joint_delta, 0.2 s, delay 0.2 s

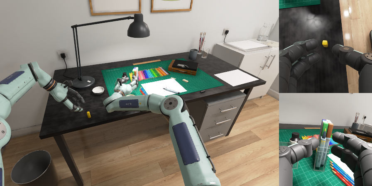R joints 13 69 42 73 52 -100 44, 925 -273 124, 80 -60 0, -60 -79 14, 24, tips 0 -24 177, 15 23 179, -15 23 179. L joints -3 56 8 43 -23 92 -23, 775 69 103, 4 -52 -85, -100 1 -5, 26, tips 0 25 177, 15 -24 178, -15 -23 178. Torso joints 282. Camera 53 -30 645, 77 -27 -57, -33 -94 0

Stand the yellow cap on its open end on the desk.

R506474529598567382558501t500499500i500500500m500500500 L492501489431469591468501t500500500i500500500m500500500
